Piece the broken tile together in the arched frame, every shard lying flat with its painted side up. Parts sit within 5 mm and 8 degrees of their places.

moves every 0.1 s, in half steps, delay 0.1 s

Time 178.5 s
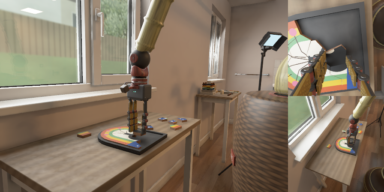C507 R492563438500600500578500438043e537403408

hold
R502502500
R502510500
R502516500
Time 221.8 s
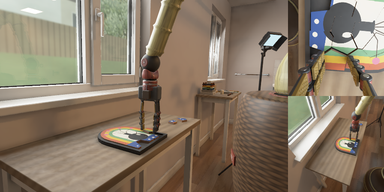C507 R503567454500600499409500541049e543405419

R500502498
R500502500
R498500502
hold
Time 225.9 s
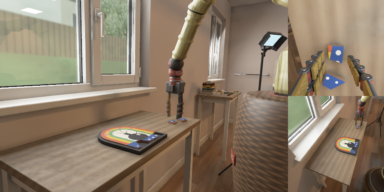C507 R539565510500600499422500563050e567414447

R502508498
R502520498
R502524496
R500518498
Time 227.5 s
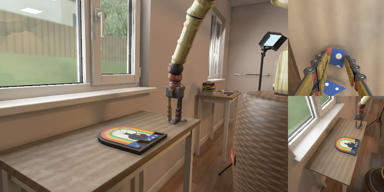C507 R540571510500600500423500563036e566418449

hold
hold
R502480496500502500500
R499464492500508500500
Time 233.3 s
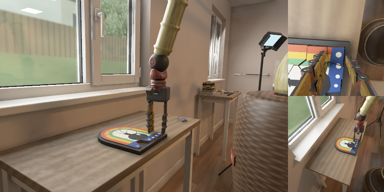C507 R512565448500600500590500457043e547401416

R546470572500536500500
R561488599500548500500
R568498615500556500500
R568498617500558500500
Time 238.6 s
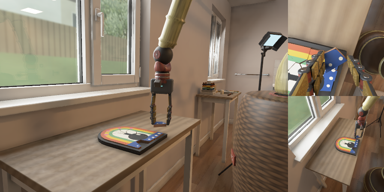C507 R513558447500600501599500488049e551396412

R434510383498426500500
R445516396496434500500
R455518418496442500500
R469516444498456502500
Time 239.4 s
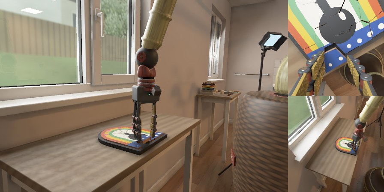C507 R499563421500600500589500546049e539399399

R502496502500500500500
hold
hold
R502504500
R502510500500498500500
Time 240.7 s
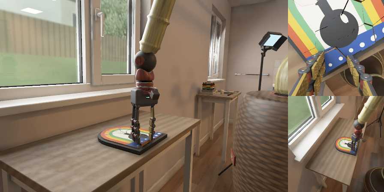C507 R497566423500600500588500547049e537401401

R502502498
R502502498
hold
hold
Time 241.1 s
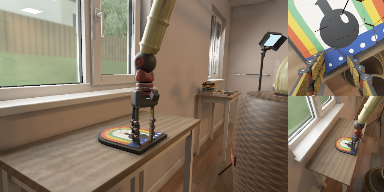C507 R497567423500600500588500547049e537402401

R502496500
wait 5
R502498502
hold
hold
hold
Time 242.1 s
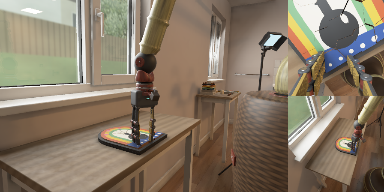C507 R497568423500600500588500547049e537402401

R502496498500500500510
R502496498500500500507
hold
hold
hold
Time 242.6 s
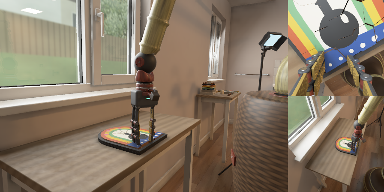C507 R497567423500600500588500547050e537402401

hold
hold
hold
R502482500
R504464500500500502540
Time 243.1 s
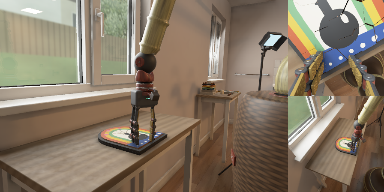C507 R497567423500600500588500547056e537402401

R506442499500500502540
R510426497500500500540
R512412497500500500540
R514404497500500498540
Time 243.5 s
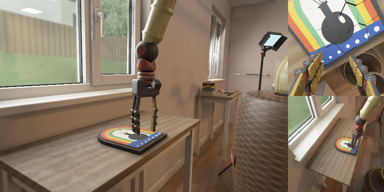C507 R498556423499600500588501547062e543395398

R516408499500500498535
R514418499
R510438499
R506460499
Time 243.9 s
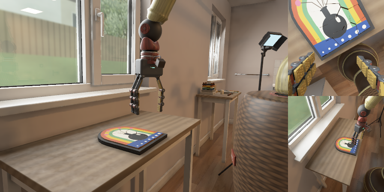C507 R501537422500600500588500547099e556382392

R504480500
hold
hold
hold
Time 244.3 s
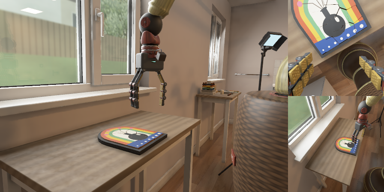C507 R501535422500600500588500547100e557381391

hold
hold
hold
hold
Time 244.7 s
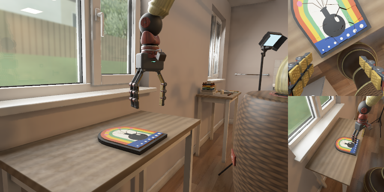C507 R501535422500600500588500547100e557381391

hold
hold
hold
hold
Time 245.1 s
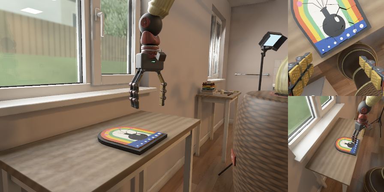C507 R501535422500600500588500547100e557381391

done
